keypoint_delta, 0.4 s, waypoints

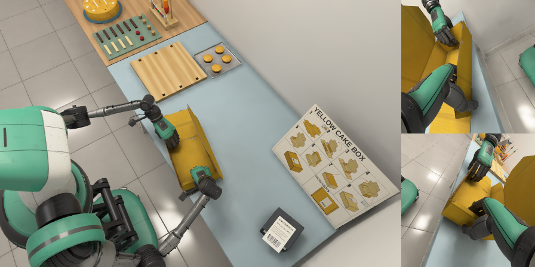R -20 1174 410, 0 100 1, -36 -1 93, 24, tips 15 33 123, 21 72 125, 4 72 125, -12 72 122, -28 70 109. L -170 1189 612, 1 100 0, -68 1 73, 63, tips 15 -8 124, 21 -86 125, 4 -86 125, -13 -87 121, -28 -88 109. Base. Camera 1965, 0 88 48, 100 1 0

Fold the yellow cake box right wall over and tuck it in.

R503499499494501517506501484t501514496i500486497m500492498r500497499l500499500 L503515499487495507494503501t500500501i500503500m498488502r500500500l500500500 B500500500
